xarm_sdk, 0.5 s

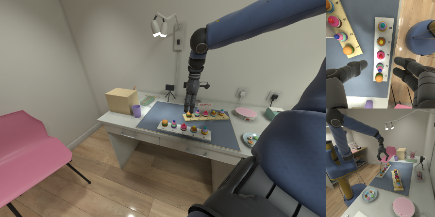R 480 -532 197, 0 0 -100, -57 82 0, 64, tips 0 -44 170, 15 42 172, -15 43 172. Base. Head -37 31. Camera 124 -61 534, 68 -52 -52, -60 -80 0
arm.set_servo_cartesian([479.6, -532.2, 196.7, 179.9, 0.3, -145.4])
arm.set_gripper_position(355)
arm.move_thumb(0.0, -43.8, 170.5)
arm.move_index(15.2, 41.9, 172.2)
arm.move_middle(-15.2, 42.6, 172.3)
base.move(0.0, 0.0, 0.0)
head.move(-37.2, 30.9)

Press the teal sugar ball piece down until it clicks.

finish()
